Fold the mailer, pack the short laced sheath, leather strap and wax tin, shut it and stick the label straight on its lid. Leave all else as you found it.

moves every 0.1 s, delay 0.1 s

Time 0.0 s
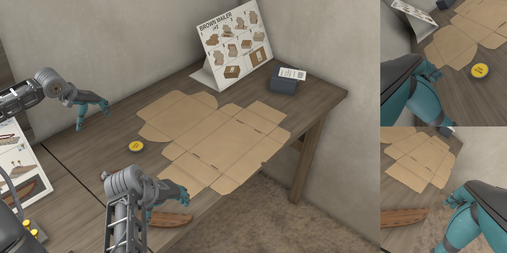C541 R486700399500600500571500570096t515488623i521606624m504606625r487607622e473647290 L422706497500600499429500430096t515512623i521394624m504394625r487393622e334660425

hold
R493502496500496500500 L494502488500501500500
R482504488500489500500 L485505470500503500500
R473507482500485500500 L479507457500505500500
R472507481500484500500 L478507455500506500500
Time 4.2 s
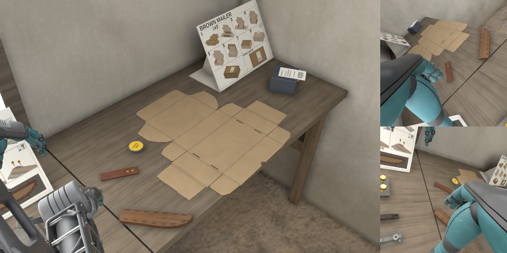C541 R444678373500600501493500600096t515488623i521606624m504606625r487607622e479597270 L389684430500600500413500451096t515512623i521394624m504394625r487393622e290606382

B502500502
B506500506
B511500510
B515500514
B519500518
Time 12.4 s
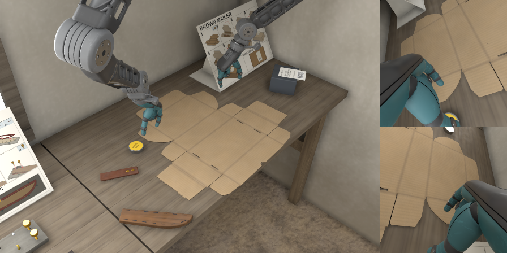C541 R548717575520597511412523458049t515503624i515590625m506544575r490540566e627605591 L471718497487596477452474416047t515496625i515411625m506457574r489460566e446599431

R501509501500496498500 L501507491
hold
R501500500500500500500
L500500500
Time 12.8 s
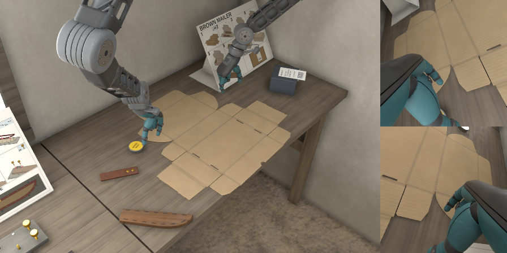C541 R549721575523597513416526452049t515503624i515590625m506544575r490540566e621607593 L472721493487597477452474416049t515497624i515409625m506457574r490460566e447599431

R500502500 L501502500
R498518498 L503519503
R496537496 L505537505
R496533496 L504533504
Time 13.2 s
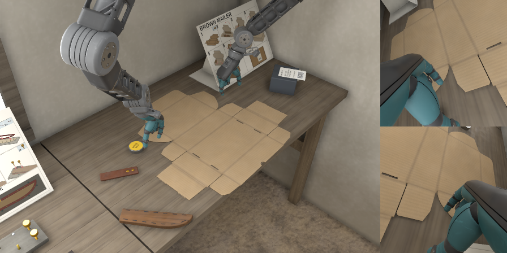C541 R548727575523597513416526452049t515503624i515590625m506544575r490540566e619608592 L473727494487597477452474416049t515497624i515409625m506457574r490460566e448601432

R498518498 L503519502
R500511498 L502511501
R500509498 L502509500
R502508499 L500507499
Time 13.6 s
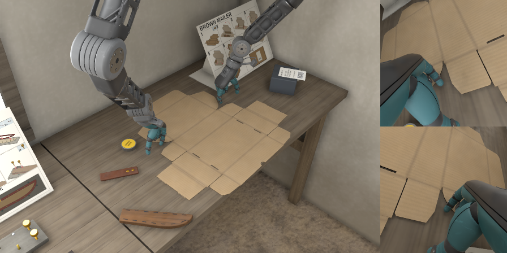C541 R547735574522597512416525452047t515503624i515587625m506544575r490540566e613613590 L474735495487597478452475416047t515497624i515413625m506457574r490460566e451608438

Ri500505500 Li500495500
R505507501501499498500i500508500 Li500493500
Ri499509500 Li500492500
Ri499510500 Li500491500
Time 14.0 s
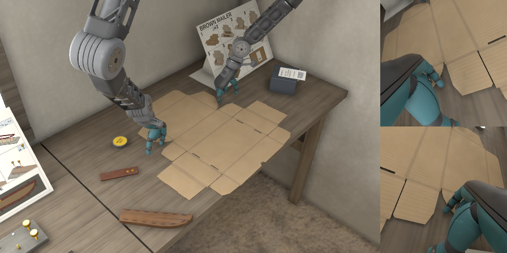C541 R546735573520597512416523451046t515503624i515585625m506544575r490540566e612613590 L475735496488597480452476416046t515497624i515415625m506457574r490460566e450608439

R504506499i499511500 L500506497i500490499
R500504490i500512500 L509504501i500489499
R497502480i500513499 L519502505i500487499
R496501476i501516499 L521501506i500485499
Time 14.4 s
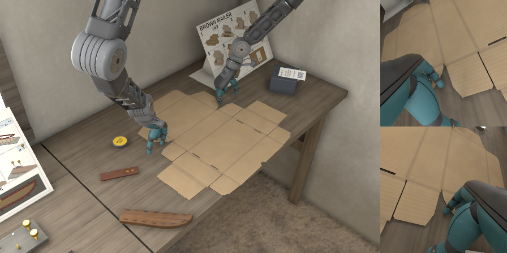C541 R545735572520597512416524451046t515503624i514585626m506544575r490540566e613614589 L477735497488597479452476416046t515497624i515415625m506457574r490460566e452609438

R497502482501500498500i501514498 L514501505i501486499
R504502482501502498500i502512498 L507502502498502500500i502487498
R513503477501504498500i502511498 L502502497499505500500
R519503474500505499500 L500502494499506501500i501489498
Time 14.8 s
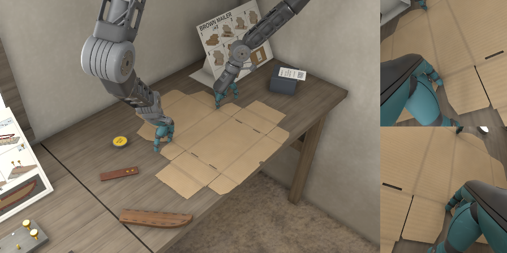C541 R545734564522597512415525453051t515503624i513595625m506544575r490540566e614616585 L481735499487597479450475417049t515497624i515408625m506457574r490460566e456611438

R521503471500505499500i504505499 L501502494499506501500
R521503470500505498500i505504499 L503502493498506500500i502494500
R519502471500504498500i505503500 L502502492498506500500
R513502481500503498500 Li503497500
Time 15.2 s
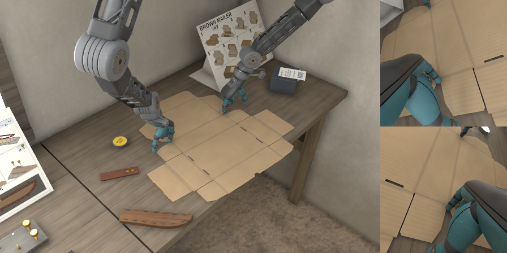C541 R553734553522597510411525461050t515503624i513594624m506544575r490540566e623617576 L481735497485597480444475421052t515497624i513404625m506457574r490460566e453610439

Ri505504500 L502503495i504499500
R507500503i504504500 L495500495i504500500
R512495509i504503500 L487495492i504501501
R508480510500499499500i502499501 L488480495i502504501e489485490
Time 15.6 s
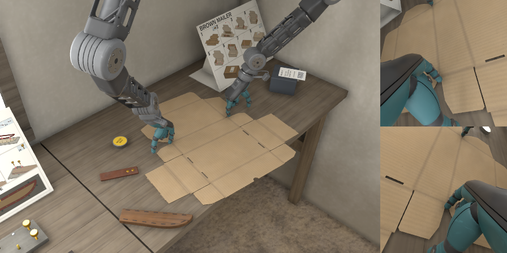C541 R556734551523597510411525463052t515503624i517597625m506544575r490540566e626617573 L479734495485597480442475422052t515497624i516402625m506457574r490460566e451609439

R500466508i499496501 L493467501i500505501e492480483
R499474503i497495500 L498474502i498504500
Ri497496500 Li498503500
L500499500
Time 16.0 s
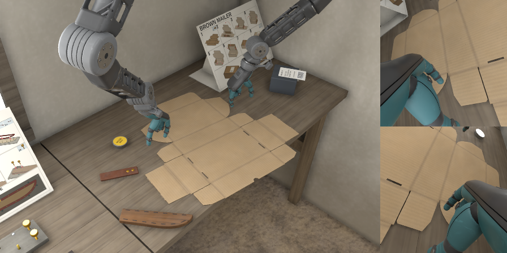C541 R557724554524597510411526462050t515503624i516592625m506544575r490540566e632611577 L476724495485597479442474423050t515497624i516408625m506457574r490460566e447603435

hold
R497500499500501500500t500501499i500497497 L501500501t500505500i500496500
R479501494499506501500t501507494i500489485 L505501509502495500500t500515499i500485498
R458502489498511502500t501511485i501488483e479520486 L510502519504489499500
R446502490498515502500t500510484i500494489e471524482 L513502523505485498500
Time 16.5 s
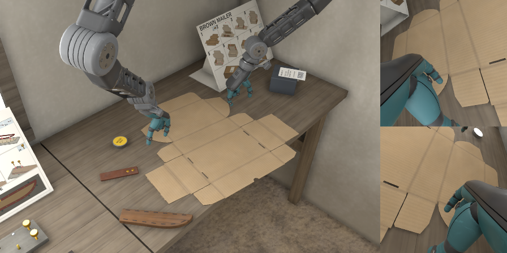C541 R554724553523597509410525466043t516506623i515584621m506544575r490540566e630613575 L477724497485597480444475421059t515503624i515402625m506457574r490460566e448603434

R443501496498517502500t499502491i501498495 L513502525506484499500
R444502502498517503500t499500498i500499499m500500499 L515502527506484499500t500501500
R445502510498518503500t500508499i501492497m500500497r500500499 L516502528506483498500
R447502520498518503500t500502498i500500499m500500499r500500501 L515502529507482499500
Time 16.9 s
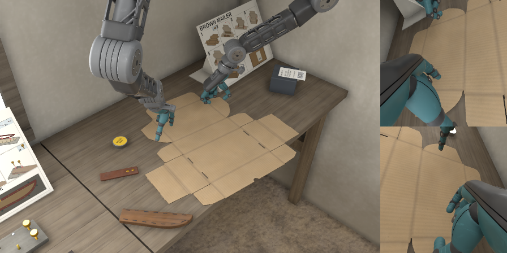C541 R530725551521598500403521487031t516514609i516577608m506544575r490540566e617623567 L484725508492599485464483408072t515512623i515394624m506457574r490460566e464609433

R451502527498518503500i500502500m500500501r500500501 L516502528507483499500
R456502535498518503500t500497499 L517502527506484499500
R460502541498517503500 L515502527506484499500
R465501545499516503500 L514502526506484499500
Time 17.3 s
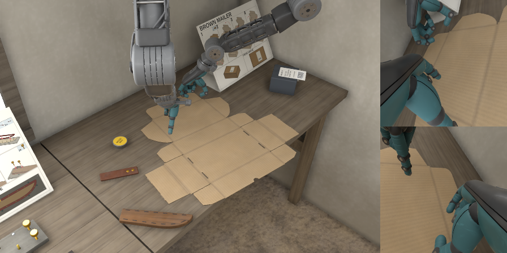C541 R508726562516598491402517514028t516517607i516577607m506544574r490540566e601628564 L491726520497600493489493401072t515512623i515394624m506457574r490460566e485613436

R471501546499515503500 L513502523505486499500
R482501530499509502500 L508501514503491499500
R494500511 L503500505
hold
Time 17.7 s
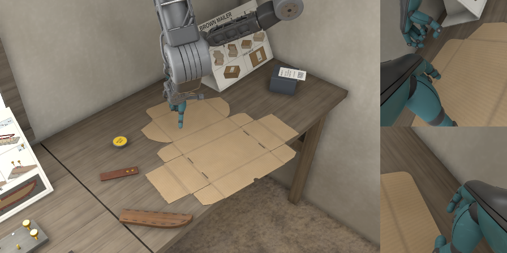C541 R495726579510598485407515533029t516517607i516577608m506544574r490540566e589628566 L496727530500600500508500400072t515512623i515394624m506457574r490460566e502614443

R501501499
hold
hold
R501511501 L500509501
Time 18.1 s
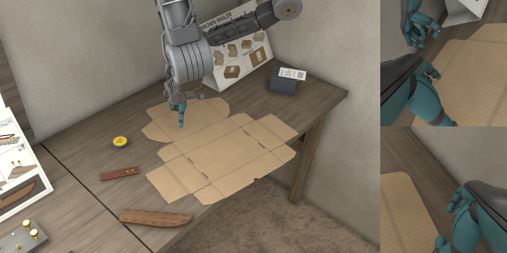C541 R495726579510598486407514533029t516517607i516577608m506544574r490540566e589628566 L496727530500600500509500400072t515512623i515394624m506457574r490460566e503614443

R501522502500501500500 L500518502
R501526503 L501520503
R501525502 L501519502
R501519501 L501517501
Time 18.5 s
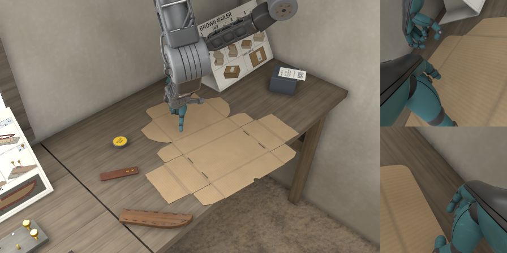C541 R496734580510598485407514534029t516517607i516577608m506544574r490540566e584628566 L496733531500600500509500400072t515512623i515394624m506457574r490460566e501617447

R500512501 L500513500
R500510500 L500512500
R500509500 L500511500
R500506500 L500511498
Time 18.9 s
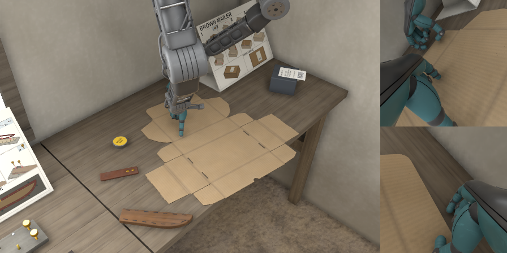C541 R496741580510598485407514534029t516517607i516577607m506544574r490540566e577627566 L497738532500600500509500400074t515515622i515395624m506457574r490460566e500620451

R502504500 Lt501496501
Ri499504503 Lt501495502i501499500
Lt501494502
Ri499505503 Lt501493503
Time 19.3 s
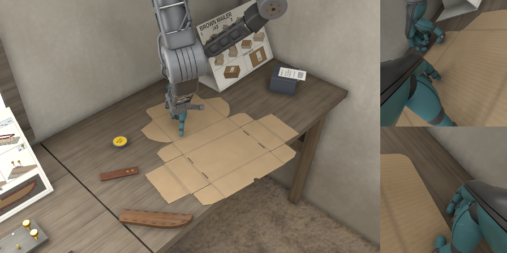C541 R495741580509599486407513534027t516517607i517574605m506544574r490540566e576627566 L497738532500600502509502400075t514516621i515396624m506457574r490460566e499620451

R505502497i498506504
R507500494i498507504 Lt502492503i502498500
R510501490 Lt502491503
R511502487i499504502 Lt502490503
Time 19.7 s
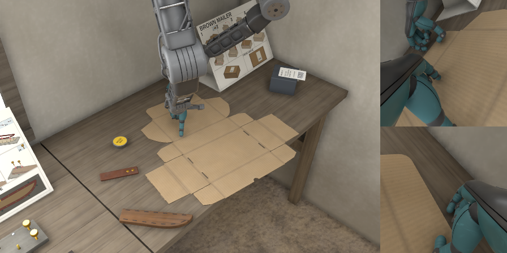C541 R496741579508599486407513534030t516517607i516578608m506544574r490540566e578628565 L497738532500600501509501400075t515516622i515395624m506457574r490460566e500620451

R509503490498500497500
R506503494496500496500 Lt501489503
R504502498493499493500i500499502 Lt501489503i501498499
R504501499490499491500e485493518 Lt501488503
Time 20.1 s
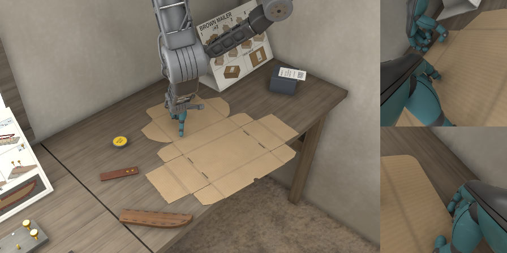C541 R497740576511598482407516534031t516517607i515581608m506544574r490540566e581628564 L497738532500600501509501400075t515515622i515395624m506457574r490460566e500620451

R503498500488500490500i500498502 Lt501487504
R503496501487500489500
R503494501486500489500i500497501 Lt501486504i501497499
R503493501486500490500 Lt501486504
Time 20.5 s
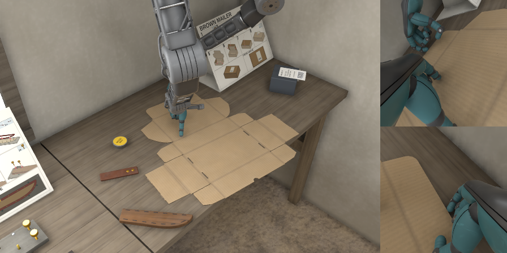C541 R498738576523591466410534529031t516517607i515581610m506544574r490540566e574625571 L497738532500600501509501400074t515515622i515395624m506457574r490460566e500620451

R502492500488499491500i501494499 Lt501485504
R502492499490499493500i501492498
R503491498493500495500i501491497e492494507 Lt501485504
R504491496495500496500i501491497e501497509 Lt501485504
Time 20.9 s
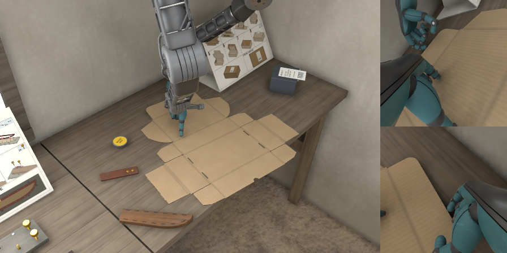C541 R498734577532582452415547522032t516517607i515582610m506544574r490540566e564622573 L497738531500600500509500400074t515514622i515394624m506457574r490460566e500620451

R504494496497499497500i501490497 Lt501484504
Ri500500499
Ri499503501 Li501499500
R501500501
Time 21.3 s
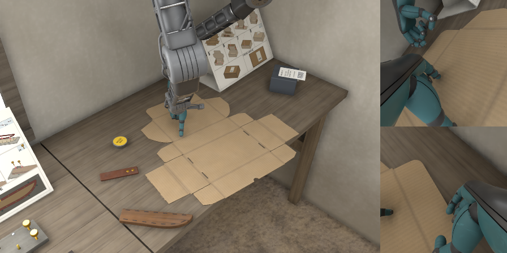C541 R499732575535579449416551520027t516517607i516574607m506544574r490540566e565621575 L497738531500600500509500400073t515513623i515393623m506457574r490460566e500620451

Lt502484504i501500500
Ri500501500
Li501501501
R501500502 Lt502484504i501502501
hold
R500500502 Li501502501
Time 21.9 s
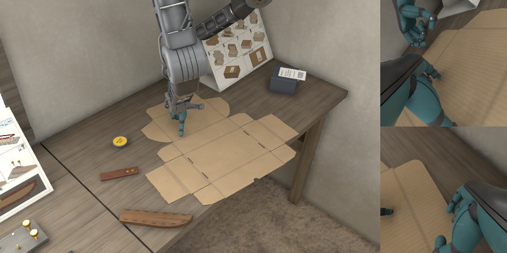C541 R499732575535579449416551520029t516517607i516577608m506544574r490540566e565621575 L497738531500600500509500400073t515513623i515393623m506457574r490460566e500620451

Li501503501
Lt502483504
R500501502503500502500
R499503504508500506500 Li501504502
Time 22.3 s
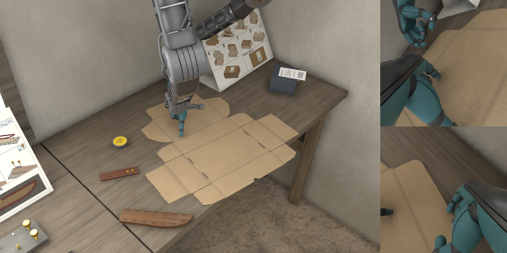C541 R498732576535579450416550520029t516517607i516577608m506544574r490540566e564621575 L497738531500600500509500400074t515513623i515392623m506457574r490460566e500620451

R500505504512500508500
R500505504514500509500 Li501505502
R498505503514500510500
R498505503513500510500 Lt502482504i501505502
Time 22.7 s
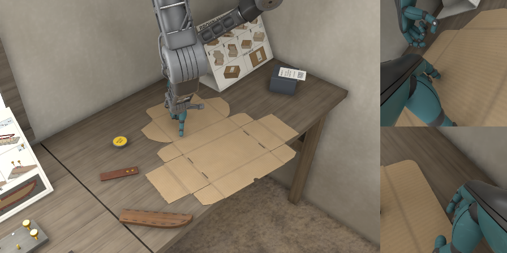C541 R497735578525590465411535528029t516517607i516577608m506544574r490540566e573623575 L497738531500600500509500400073t515513623i515393623m506457574r490460566e500620451

R498506503513500509500 Li501506502
R499506504513500509500 Lt502483504
R499506503510500507500
R501508502505500504500
